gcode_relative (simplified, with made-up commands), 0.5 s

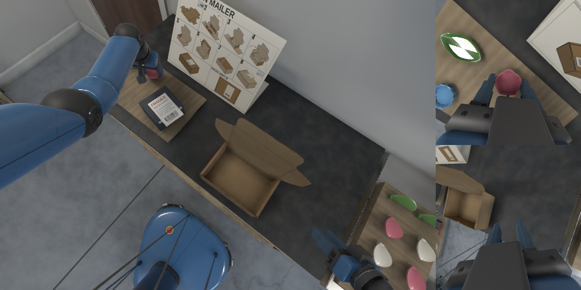R 457 -258 147, 36 47 -81, 43 -85 -30, 34. L 592 543 54, 22 13 -97, 51 -86 0, 56. Base. Camera 310 33 726, 28 16 -95, 62 -79 5

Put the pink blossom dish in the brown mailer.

T2 G91 G1 X-0.3 Y-0.4 Z22.8 A0.0 B0.0 C0.0 S46.7
